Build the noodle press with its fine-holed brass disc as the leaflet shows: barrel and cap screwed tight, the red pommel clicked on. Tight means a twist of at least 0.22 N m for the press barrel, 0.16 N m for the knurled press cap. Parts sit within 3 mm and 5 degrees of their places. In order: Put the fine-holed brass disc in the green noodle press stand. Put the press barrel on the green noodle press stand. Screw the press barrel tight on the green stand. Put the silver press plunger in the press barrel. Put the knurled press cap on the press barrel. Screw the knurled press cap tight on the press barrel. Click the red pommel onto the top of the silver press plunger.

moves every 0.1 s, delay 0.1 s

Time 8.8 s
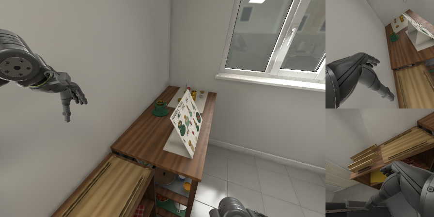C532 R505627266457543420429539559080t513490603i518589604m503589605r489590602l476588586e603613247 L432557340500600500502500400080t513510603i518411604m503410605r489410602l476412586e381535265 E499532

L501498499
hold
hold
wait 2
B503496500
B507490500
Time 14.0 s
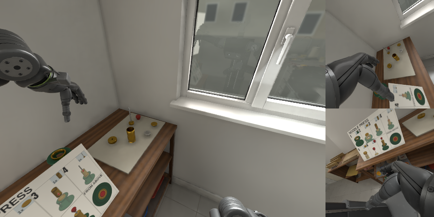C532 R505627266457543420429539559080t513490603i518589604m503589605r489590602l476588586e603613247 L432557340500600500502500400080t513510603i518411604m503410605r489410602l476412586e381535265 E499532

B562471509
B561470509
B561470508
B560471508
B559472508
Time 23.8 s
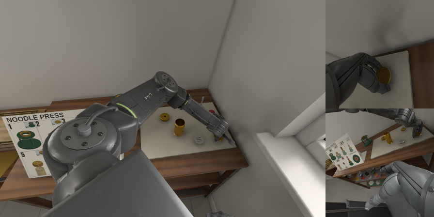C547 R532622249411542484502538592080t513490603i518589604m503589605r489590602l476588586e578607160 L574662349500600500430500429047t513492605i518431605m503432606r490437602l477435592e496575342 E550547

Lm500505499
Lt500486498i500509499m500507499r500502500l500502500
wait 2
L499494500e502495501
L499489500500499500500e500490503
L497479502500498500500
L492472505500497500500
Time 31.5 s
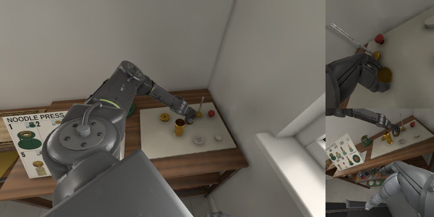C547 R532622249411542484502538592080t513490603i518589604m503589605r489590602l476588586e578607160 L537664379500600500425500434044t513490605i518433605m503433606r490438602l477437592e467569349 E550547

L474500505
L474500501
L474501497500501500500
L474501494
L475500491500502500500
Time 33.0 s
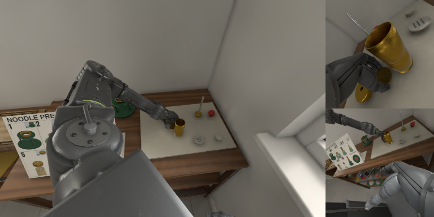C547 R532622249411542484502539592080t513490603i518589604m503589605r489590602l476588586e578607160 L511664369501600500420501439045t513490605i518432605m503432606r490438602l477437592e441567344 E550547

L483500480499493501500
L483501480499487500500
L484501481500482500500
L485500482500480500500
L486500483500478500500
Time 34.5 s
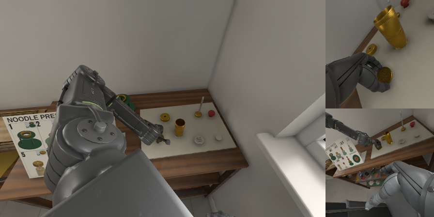C547 R532622249411542484502539592080t513490603i518589604m503589605r489590602l476588586e578607160 L494664349500600501477501403044t513490605i518432605m503433606r490438602l477437592e435569341 E550547

L492500491500491500500
L494501494t499498500
L496501496
Lt499499500
L498500498499499500500
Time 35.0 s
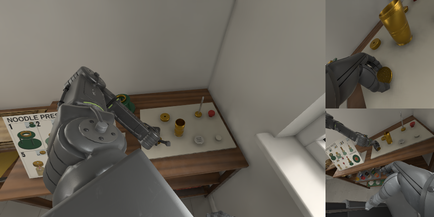C547 R532622249411542484502539592080t513490603i518589604m503589605r489590602l476588586e578607160 L490664346501600501490501400044t513490605i518432605m503433606r490438602l477437592e435570341 E550547

hold
Lt500498500
hold
Lt500497499
L500501500
L499501501t500498500 B499499500
L499500503t500499500 B498497500
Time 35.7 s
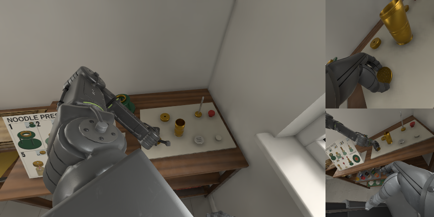C547 R532622249411542484502539592080t513490603i518589604m503589605r489590602l476588586e578607160 L490664346501600500491500400044t513489604i518432605m503433606r490438602l477437592e435570341 E550547

L499500504 B498496500
L498500505 B498495500
L498501506 B497495500
L498500508 B496494500
L498500509 B496493500
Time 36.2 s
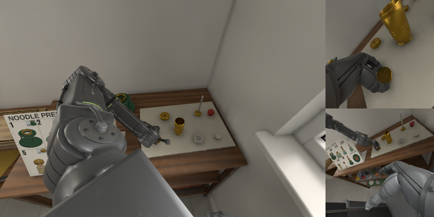C547 R532622249411542484502539592080t513490603i518589604m503589605r489590602l476588586e578607160 L490664348500600500491500400044t513489604i518432605m503432606r490438602l477437592e434569341 E550547

L498500510 B496492500
L498500512 B495491500
L497500513t500499500 B494490500
L497500514 B494489500
L496501515 B494489500
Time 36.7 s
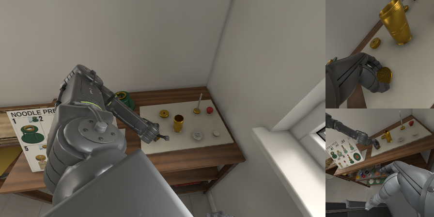C547 R532622249411542484502539592080t513490603i518589604m503589605r489590602l476588586e578607160 L489664353500600500491500400044t513489604i518432605m503432606r490438602l477437592e434568340 E550547

L497501517 B494488500
L497500518 B493487500
L497500518 B493487501
L497500518 B492487501
L496501520 B492486500
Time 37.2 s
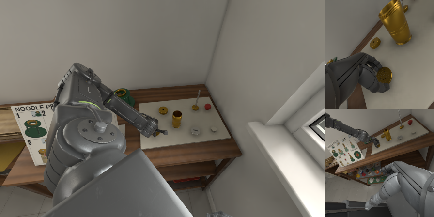C547 R532622249411542484502539592080t513490603i518589604m503589605r489590602l476588586e578607160 L488664360500600500491500400044t513490604i518432605m503432606r490438602l477437592e433567340 E550547

L495500520 B492486500
L495500521 B492486500
L496500521 B492485500
L495500522 B492485500
L496500521 B492485500
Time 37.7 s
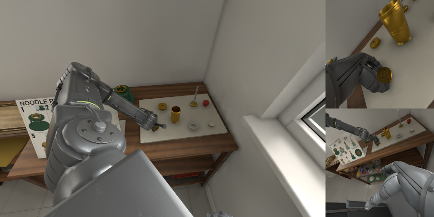C547 R532622249411542484502539592080t513490603i518589604m503589605r489590602l476588586e579607160 L486664368500600500491500400044t513490604i518432605m503433605r490438602l477437592e432566340 E550547

L496500522 B492485500
L496500521 B492486500
L496500521 B492486500
L496501521 B492486500
L496500521 B492486500
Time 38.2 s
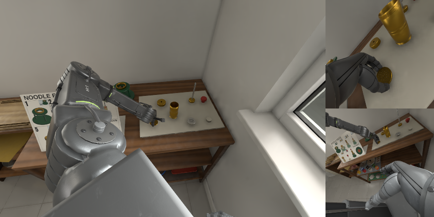C547 R532622249411542484502539592080t513490603i518589604m503589605r489590602l476588586e579607160 L485664378501600500491500400044t513490604i518432605m503433605r490438602l477437592e432566340 E550547

L496500520 B492486500
L496500520 B493487501
L496500519 B493487501
L496501518 B493488500
L496500517 B494489500
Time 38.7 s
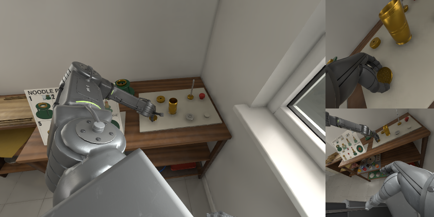C547 R532622249411542484502539592080t513490603i518589604m503589605r489590602l476588586e578607160 L483664386501600500491500400044t513490604i518432605m503433605r490438602l477437592e434566341 E550547

L496500516e506500503 B494489500
L497500515e506500503 B494490500
L497500514e506500503 B495491500
L497500513 B496491500
L497500512 B496492500
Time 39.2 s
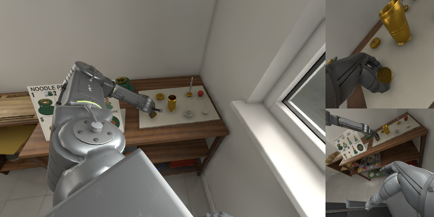C547 R532622249411542484502538592080t513490603i518589604m503589605r489590602l476588586e578607160 L482664393501600500491500400044t513490604i518433605m503433606r490438602l477437592e435566342 E550547

L498500510 B496493500
L498500509 B497494500
L498500507 B497495500
L499501506 B498497500
L499500505 B498498500
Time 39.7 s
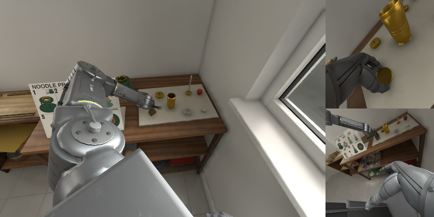C547 R532622249411542484502538592080t513490603i518589604m503589605r489590602l476588586e579607160 L481664397501600500491500400044t513491604i518433605m503434606r490438602l477437592e437566342 E550547

hold
B500499500
hold
hold
hold
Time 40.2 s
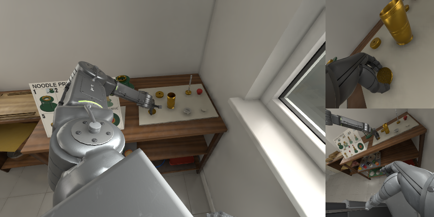C547 R532622249411542484502539592080t513490603i518589604m503589605r489590602l476588586e579607160 L481664399501600500491500400044t513491604i518433605m503434605r490438602l477437592e438567343 E550547

hold
L498499497500497500500
L497499495500494500500
L494499491500490500500
L493499488500487500500
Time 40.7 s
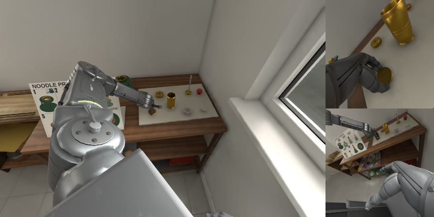C547 R532622249411542484502539592080t513490603i518589604m503589605r489590602l476588586e579607160 L481664398501600500494500400044t513490604i518433605m503433606r490438602l477437592e437566342 E550547

L490499485500483500500
L489500483500480500500i499500500
L488500481500478500500
L487500480500477500500
L487499480500476500500
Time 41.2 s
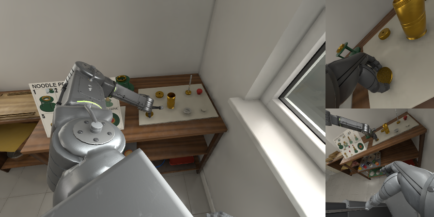C547 R532622249411542484502539592080t513490603i518589604m503589605r489590602l476588586e579607160 L477664393501600500517500402044t513490604i517432605m503433606r490438602l477437592e436566342 E550547

L487500480500476501500i500501500
L487500479500476501500
L487500479500475501500
L487499479500475500500
L487500480500476500500
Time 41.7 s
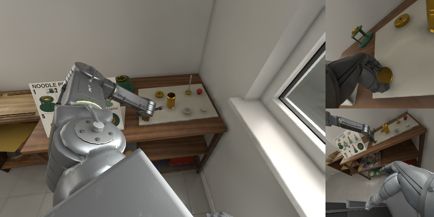C547 R532622249411542484502539592080t513490603i518589604m503589605r489590602l476588586e578607160 L471664384501600501552500415044t513490604i517432605m503433606r490438602l477437592e435567341 E550547

L488500481500477500500
L489500483499479500500
L490499485499482500500
L492499487500485501500
L494500490500489501500
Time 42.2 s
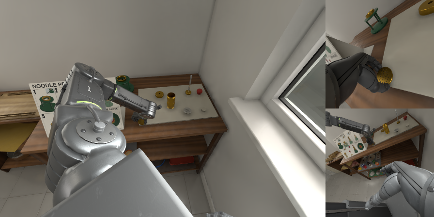C547 R532622249411542484502539592080t513490603i518589604m503589605r489590602l476588586e578607160 L467664377501600500575500434044t513490604i517432605m503433606r490438602l477437592e435567341 E550547

L496500493500493500500
L497500496500496500500
hold
L499500498
hold
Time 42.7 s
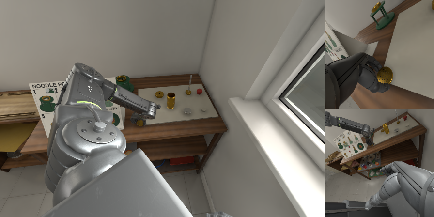C547 R532622249411542484502539592080t513490603i518589604m503589605r489590602l476588586e578607160 L465664375500600501581500441044t513490604i517432605m503433606r490438602l477437592e435567341 E550547

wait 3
L499500498
L499500497
L498500496
L498500496
hold
hold
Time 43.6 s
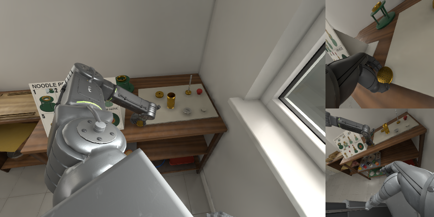C547 R532622249411542484502539592080t513490603i518589604m503589605r489590602l476588586e578607160 L465664375500600501581500441044t513490604i517432605m503433606r490438602l477437592e435567341 E550547

hold
Lt499499500
Lt500499500
Lt500501500i500499500m500499500r500499500l500499500
Lt500502500i500498500m500498500r500498500l500498500
L500501500t500503500i500497500m500497500r500497500l500497500
L501502501t500503500i500497500m500497500r500497500l500497500
L502503502t500506500i500495500m500493500r500493500l500493500
L502503502i500495500r500489500l501491500
Li500497500
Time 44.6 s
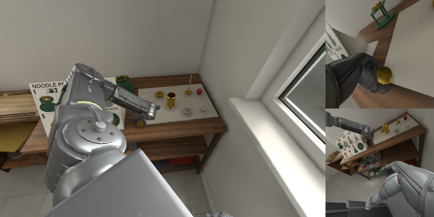C547 R532622249411542484502539592080t513490603i518589604m503589605r489590602l476588586e579607160 L465665375500600500581500441053t513494604i517428605m503429606r489433602l477432592e435568341 E550547

Lt500501500
Ll500497499
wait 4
L500499498
hold
hold
hold
Lt500496500i500503500m500503500r500503500l500502501
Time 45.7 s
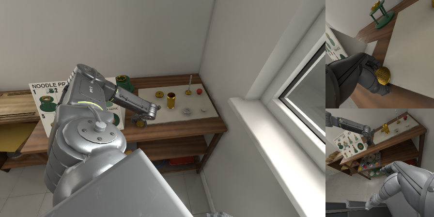C547 R532622249411542484502539592080t513490603i518589604m503589605r489590602l476588586e579607160 L465666375500600501581500441059t513497604i517425605m503425606r489425602l477422591e436568341 E550547

Lt500494500i500505500m500505500r500506500l500505501
Lt500494500
Lt500495500i500505500m500505500r500505500l500505500
Lt500495500i500505500m500505500r500505500l500504500
Lt499500500i500501500m500506500r500505500l500505500
Lt500497500i500501500m500501499r500504500l500504500
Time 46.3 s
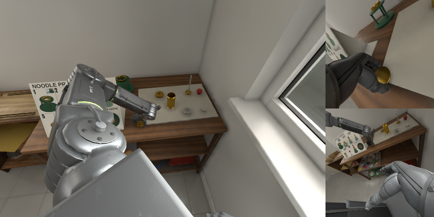C547 R532622249411542484502539592080t513490603i518589604m503589605r489590602l476588586e579607160 L465666375500600501581500441047t513491604i517431605m503431606r490433602l477431592e436568341 E550547

Lt500491500i500503500m500501499
Lt501485499i500506500m500502499
Lt501485498i500507499
Li500508499m500505499r500501500l500502500
Li500509499m500506499
hold
